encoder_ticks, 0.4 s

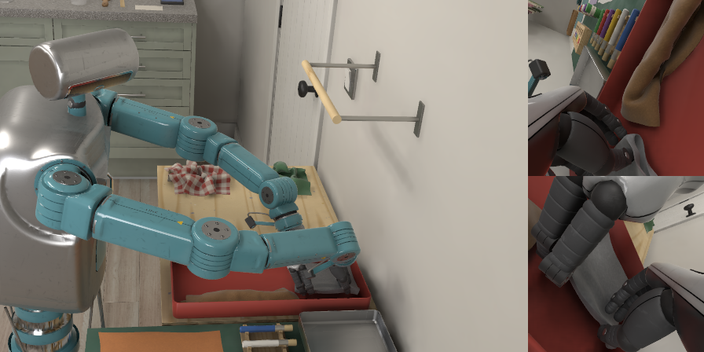R joints 91 25 -83 43 116 -57 -91, 707 -178 27, 38 0 -93, 0 100 0, 16, tips 15 31 124, 21 62 125, 4 63 125. L joints 93 -13 -92 44 90 -42 -43, 611 -177 26, 37 0 -93, 0 100 0, 15, tips 15 -32 124, 21 -61 125, 4 -62 125. Torso joints 217. Base. Camera 241 -1515 1019, 17 87 -46, 99 -15 8
3087,2332,1104,2542,3369,1395,1010,16,15,31,124,21,62,125,4,63,125,3103,1901,1004,2548,3069,1573,1557,15,15,-32,124,21,-61,125,4,-62,125,217,0,0,2048

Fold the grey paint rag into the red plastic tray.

3087,2332,1104,2541,3369,1395,1009,16,15,31,124,21,63,125,4,63,126,3103,1901,1005,2548,3070,1573,1557,4,16,-39,123,21,-57,125,4,-60,124,217,0,0,2048
